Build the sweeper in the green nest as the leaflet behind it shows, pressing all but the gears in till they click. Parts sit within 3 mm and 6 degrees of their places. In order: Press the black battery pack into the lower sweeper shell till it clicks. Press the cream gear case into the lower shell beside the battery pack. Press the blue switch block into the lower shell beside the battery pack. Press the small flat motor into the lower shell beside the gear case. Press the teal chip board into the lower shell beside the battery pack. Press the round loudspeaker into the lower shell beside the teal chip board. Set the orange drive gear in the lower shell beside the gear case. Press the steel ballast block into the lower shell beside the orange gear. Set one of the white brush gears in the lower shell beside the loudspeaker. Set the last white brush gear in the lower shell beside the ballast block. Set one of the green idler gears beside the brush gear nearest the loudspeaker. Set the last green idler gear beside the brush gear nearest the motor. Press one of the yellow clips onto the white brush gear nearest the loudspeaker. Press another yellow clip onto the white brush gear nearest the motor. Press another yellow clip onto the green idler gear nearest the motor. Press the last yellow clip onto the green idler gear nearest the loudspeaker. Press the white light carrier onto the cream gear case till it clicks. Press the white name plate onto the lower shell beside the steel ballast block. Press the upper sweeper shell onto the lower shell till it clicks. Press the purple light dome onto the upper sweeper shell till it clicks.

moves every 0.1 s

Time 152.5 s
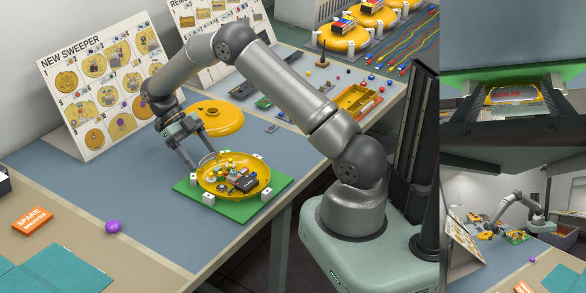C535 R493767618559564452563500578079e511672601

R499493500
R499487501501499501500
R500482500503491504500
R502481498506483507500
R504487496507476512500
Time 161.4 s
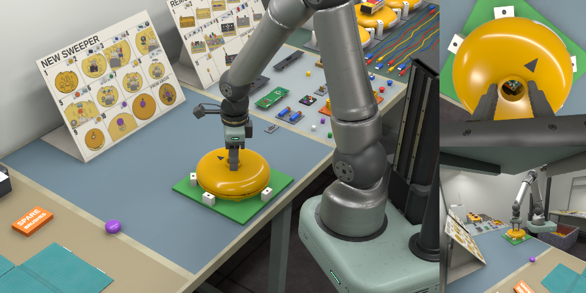C535 R511758603500600500495500600042e555626572

R500511500
R500510500e496504510
R500512500
R500513500
R500512500
R501510500
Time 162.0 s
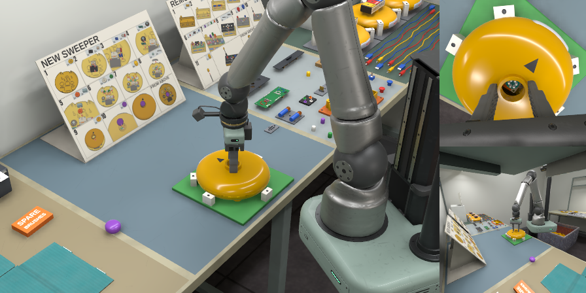C535 R511760603500600500495500600042e554627575

R501507500
R501505500
R500502500500500500500
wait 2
R501502499
R502502498500499500500
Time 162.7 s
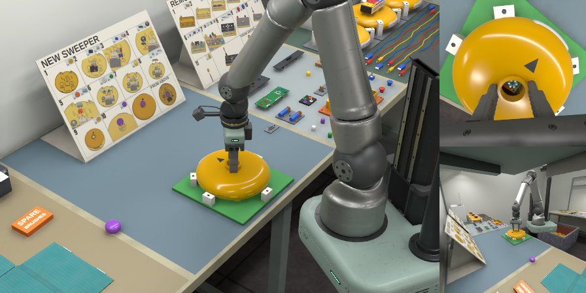C535 R511759603500600500494500600042e554627574

R502502498500498500500
R502502498500498500500
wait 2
R501502499
hold
R501502499500500500510
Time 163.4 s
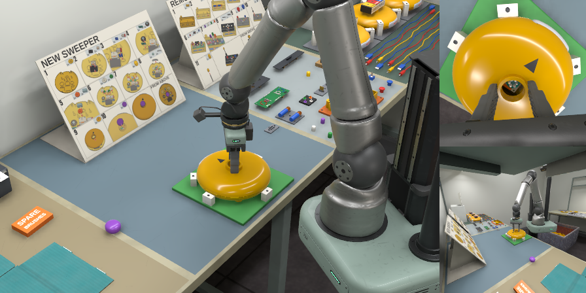C535 R511759603500600500492500600042e554626574

R501502499500500500505
R500500500
R500497500
R500494500
R500492500
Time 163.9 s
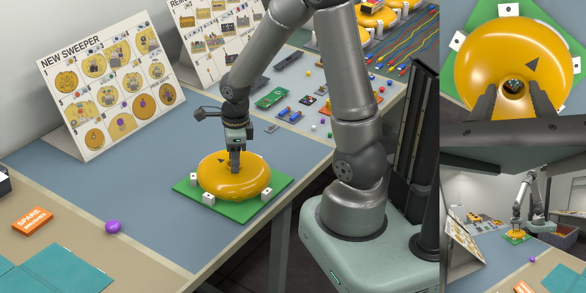C535 R512758602500600500492500600047e555626573

R500493500
R500496500
hold
hold
R500500500
R500500500500500500482
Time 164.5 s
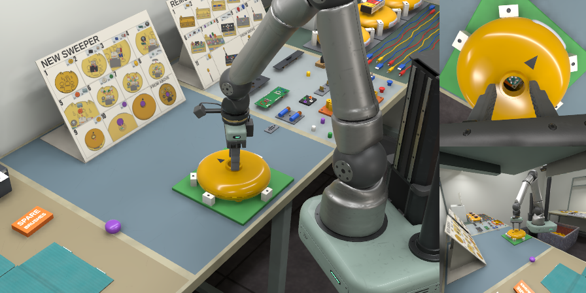C535 R511756602500600500492500600047e557625572

hold
hold
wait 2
R500502501
R499505501
R499507501
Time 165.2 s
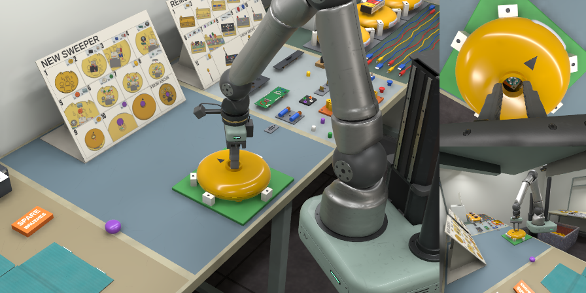C535 R511757603500600500492500600029e556626573

R500508500
R500511500
R500513500
hold
hold
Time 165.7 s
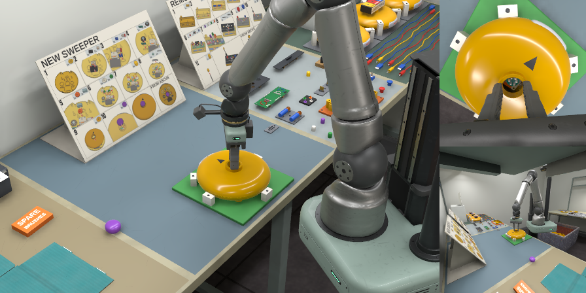C535 R511758603500600500492500600029e555626573

R500510500
R500507500
R500504500
R500502500
R500501500
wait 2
R499495499500500500522
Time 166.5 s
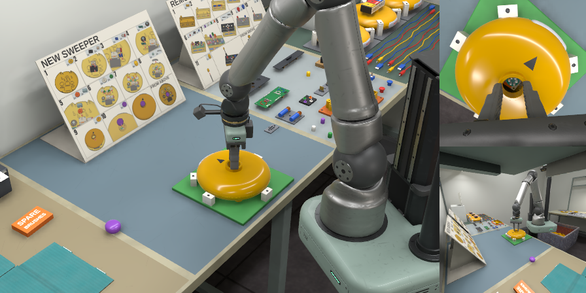C535 R511758603500600500492500600029e556626573

R495489497
R483487490
R471489483
R461494478
R456498475
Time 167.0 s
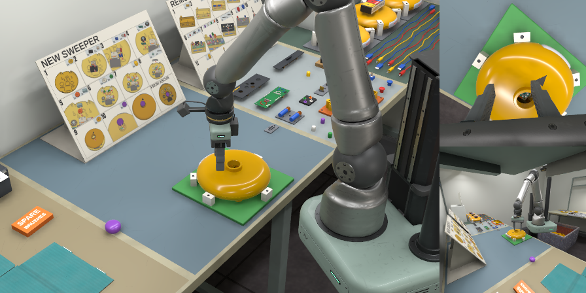C535 R500752596500600500492500600051e553626569

R455500474
R455500474
R455501474
R454501473
R455500473
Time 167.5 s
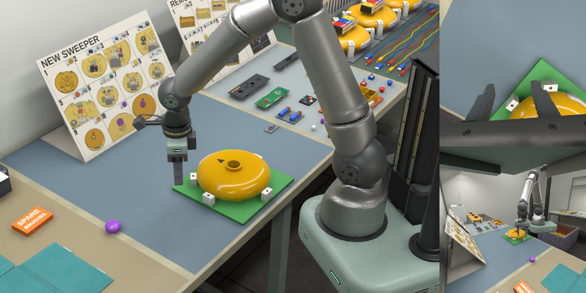C535 R475752581500600500492500600051e539631569

R455500474
R455501474e472516499
R454501474
R455502475
R457505475
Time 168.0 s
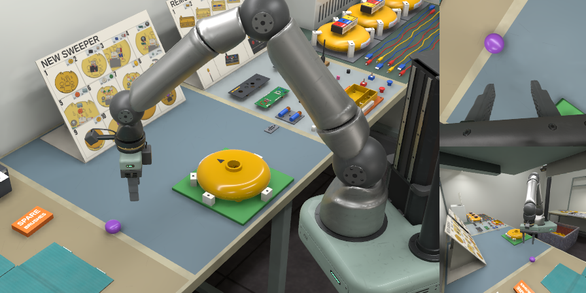C535 R450752566501600500492500600051e523640566

R465516480
R475526486
R487525493
R495517498
R499508500
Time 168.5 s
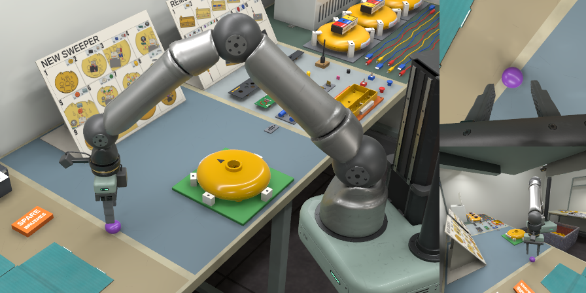C535 R438763559500600500492500600051e511650564

R500503500
hold
hold
R501505500500499500500
R501510500
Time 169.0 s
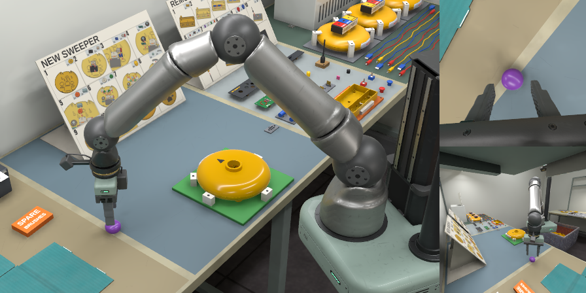C535 R439764559500600500492500600051e510650564

R501515500
R501518499
R500516499500499500500
R500512500
R500506500
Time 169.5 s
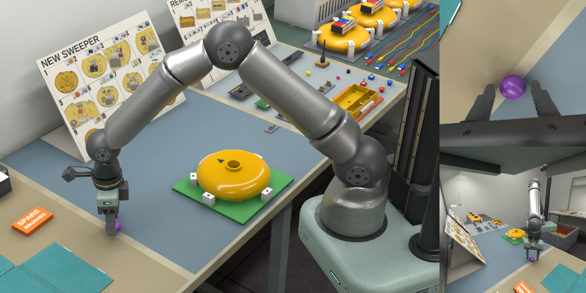C535 R439772559500600500491500600051e507654564

hold
R500500500
hold
R500500500500500500460
R500500500500500500460
R500500500500500500461
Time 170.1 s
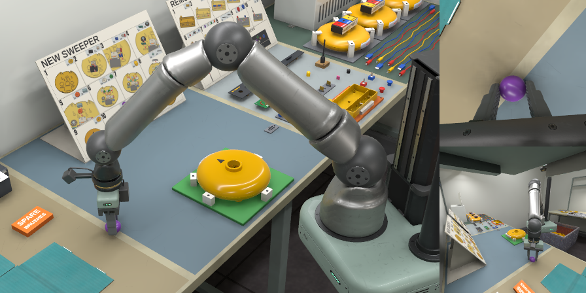C535 R439773558500600500491500600036e507654564

hold
R500499500
R500493500
R500484500
R500470500
R503459502
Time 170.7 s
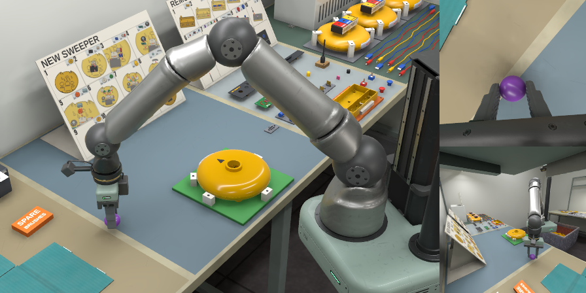C535 R439765559500600500491500600036e510651564

R516460509
R530469518500501500500
R541483524
R547495527500501499500
R548500528500501499500
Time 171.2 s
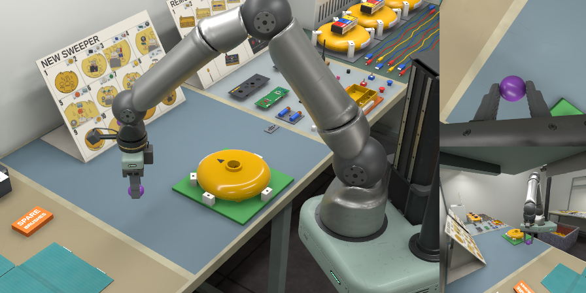C535 R456752569500600500492500600036e527637566

R548500528500501500500e531483509
R548500528500501500500e531485508
R548500528
R548500528500501499500
R549500529
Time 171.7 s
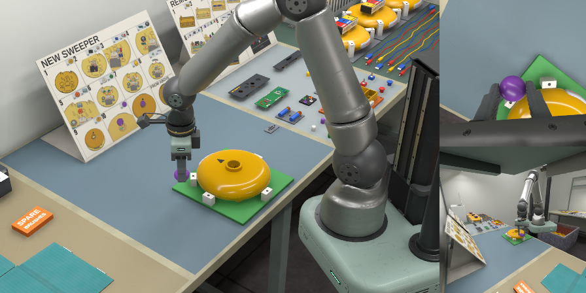C535 R482752585500600500494500600036e544629569

R549500528500501500500
R548500528500501500500
R545501526
R540502524500501499500
R529504517
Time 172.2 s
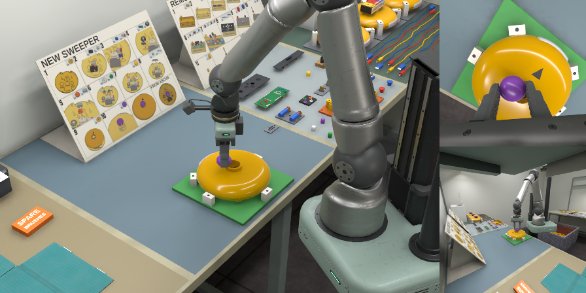C535 R505752599500600500495500600036e557625569

R516506509
R506505504
R502502501
hold
hold
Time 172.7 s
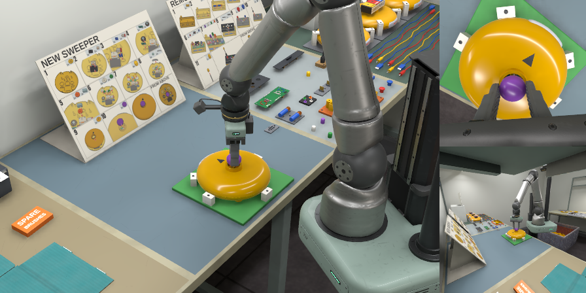C535 R511754603500600500496500600036e557625570

R500503500
R500506500
R500508500
R500508500
R500508500
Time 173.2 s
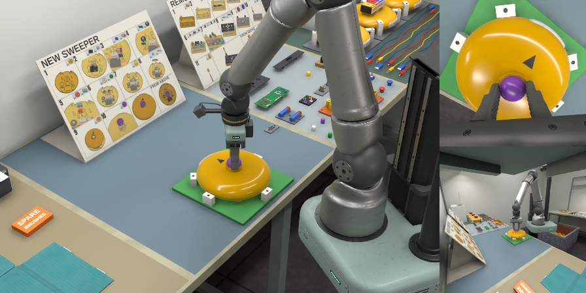C535 R511757603500600500496500600036e556626572

R500508500
hold
hold
R500504500
R500501500
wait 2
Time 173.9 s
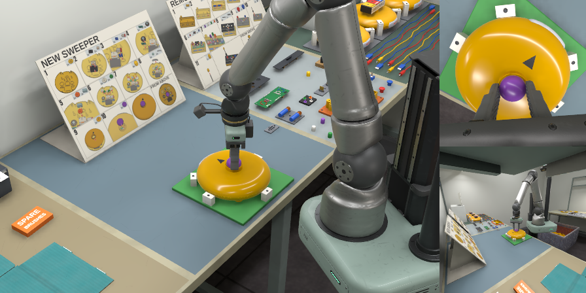C535 R511757603500600500496500600036e556626572

R500501500500501500534
hold
R500501500500500500500
hold
R500498500
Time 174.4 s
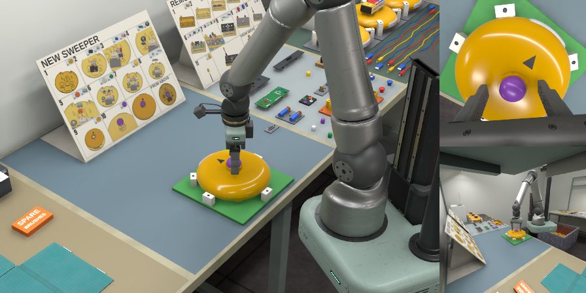C535 R511757603500600500496500600070e555626572

R500492500
R500483500
R500469500
R500456500
R500450500
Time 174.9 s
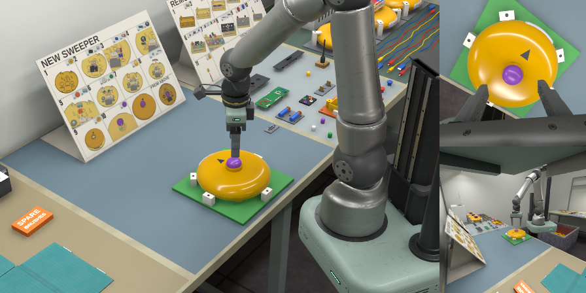C535 R511741603500600500496500600070e564622564

R500452500
R500464500
R500479500
R499491500
R500497500
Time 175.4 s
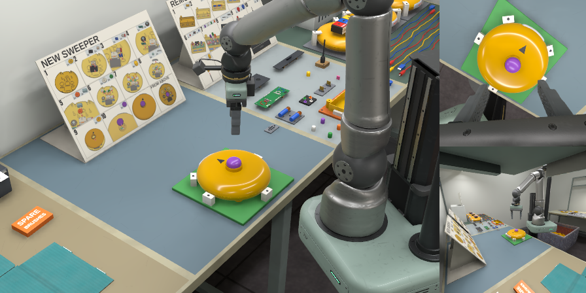C535 R511727603500600500496500600070e572621555

R500500500
hold
hold
hold
hold
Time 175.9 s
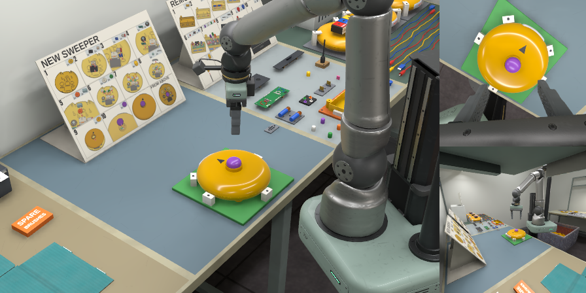C535 R511727603500600500496500600070e572621555

hold
hold
hold
hold
hold
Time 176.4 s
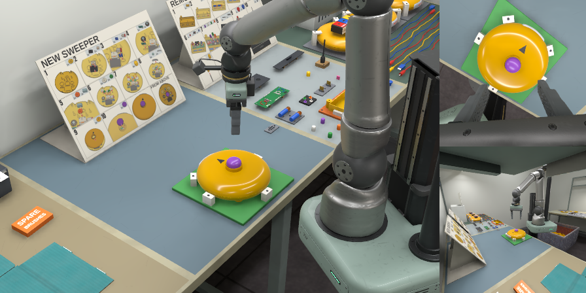C535 R511727603500600500496500600070e572621555

done
